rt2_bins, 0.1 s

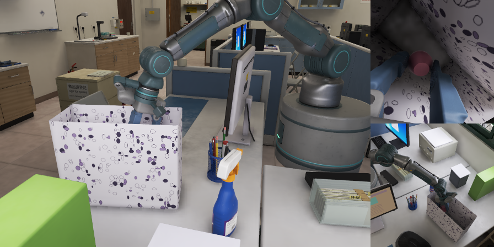R 620 517 183, 28 17 -95, 67 67 31, 52. Camera 272 1189 543, 25 -89 -37, -96 -27 1

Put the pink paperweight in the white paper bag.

0 129 127 113 125 129 129 137
